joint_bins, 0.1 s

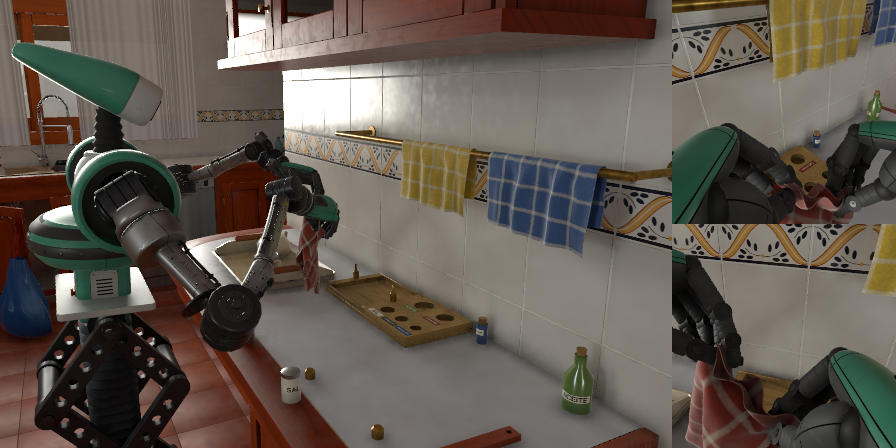R joints 31 42 -23 130 44 -69 61, 475 -78 259, 17 60 -78, 98 -2 20, 0, tips 14 43 124, 22 53 126, 4 50 125, -13 47 122, -28 49 109. L joints 71 45 -58 113 74 -53 51, 483 -14 307, -6 -60 -80, -91 36 -20, 0, tips 16 -53 119, 24 -59 127, 3 -52 125, -13 -49 122, -28 -51 109. Torso joints 334. Base. Camera -86 -1313 591, 43 87 -23, 90 -45 -1

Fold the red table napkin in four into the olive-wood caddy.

140 122 119 123 123 120 125 0 128 128 128 128 128 128 128 128 128 128 128 128 128 128 128 126 133 130 130 126 131 130 0 128 128 128 128 128 128 128 128 128 128 128 128 128 128 128 128 128 128 128
